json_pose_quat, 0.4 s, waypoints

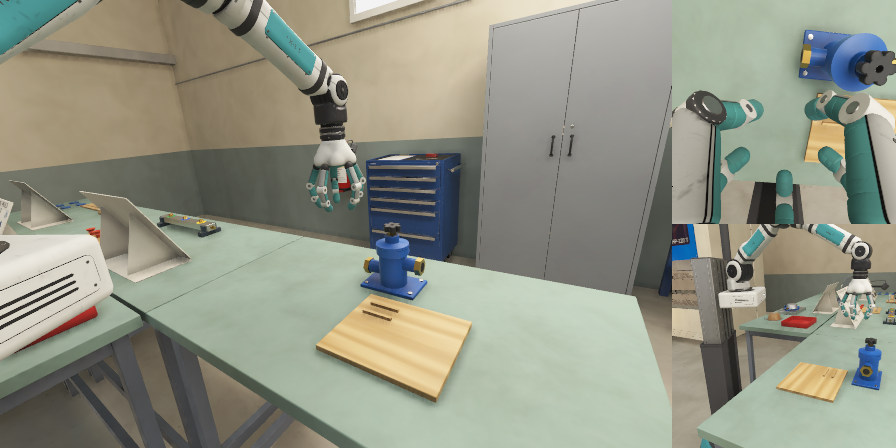R 629 -284 240, 0 0 -100, -95 -31 0, 72, tips 0 -44 146, 42 -14 146, 26 35 147, -25 35 146, -42 -14 146. Base. Camera -103 -452 418, 93 23 -30, 21 -97 -8
{"arm": {"position": [0.629, -0.284, 0.240], "rotation": [0.002, 0.809, -0.588, 0.000], "gripper": 0.072, "thumb": [0.000, -0.044, 0.146], "index": [0.042, -0.014, 0.146], "middle": [0.026, 0.035, 0.147], "ring": [-0.025, 0.035, 0.146], "little": [-0.042, -0.014, 0.146]}, "base": [0.000, 0.000, 0.000]}

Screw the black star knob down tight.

{"done": true}
